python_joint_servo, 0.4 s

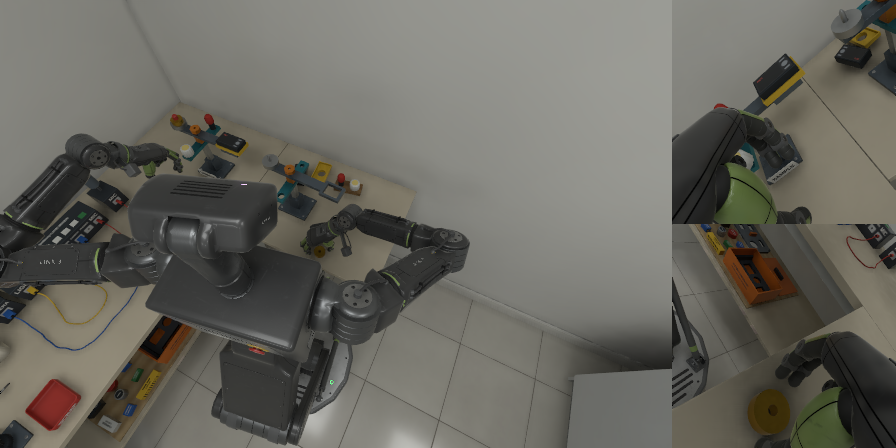R joints 67 40 -100 113 90 -45 -45, 304 -43 30, 0 0 -100, -33 95 0, 57, tips 15 11 124, 24 82 125, 6 83 125, -10 41 66, -21 39 60. L joints 83 114 -67 129 102 -64 2, 308 409 297, 1 -1 -100, -97 26 -1, 45, tips 15 -16 124, 24 -77 125, 6 -77 125, -10 -40 66, -22 -39 59. Torso joints 452. Base. Camera -96 -225 1017, 46 14 -88, 27 -96 -1
right.servo_j([1.176, 0.703, -1.743, 1.971, 1.571, -0.787, -0.788])
right.gripper.move(0.057)
right.move_thumb(0.015, 0.011, 0.124)
right.move_index(0.024, 0.082, 0.125)
right.move_middle(0.006, 0.083, 0.125)
right.move_ring(-0.010, 0.041, 0.066)
right.move_little(-0.021, 0.039, 0.060)
left.servo_j([1.450, 1.991, -1.168, 2.257, 1.779, -1.109, 0.040])
left.gripper.move(0.045)
left.move_thumb(0.015, -0.016, 0.124)
left.move_index(0.024, -0.077, 0.125)
left.move_middle(0.006, -0.077, 0.125)
left.move_ring(-0.010, -0.040, 0.066)
left.move_little(-0.022, -0.039, 0.059)
torso.move(0.452)
base.move(0.000, 0.000, 0.000)

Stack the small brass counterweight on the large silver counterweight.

right.servo_j([1.171, 0.692, -1.774, 1.943, 1.571, -0.754, -0.811])
right.gripper.move(0.043)
right.move_thumb(0.015, 0.018, 0.124)
right.move_index(0.024, 0.074, 0.125)
right.move_middle(0.006, 0.075, 0.125)
left.gripper.move(0.046)
left.move_thumb(0.015, -0.017, 0.124)
left.move_index(0.023, -0.077, 0.125)
left.move_little(-0.021, -0.039, 0.059)
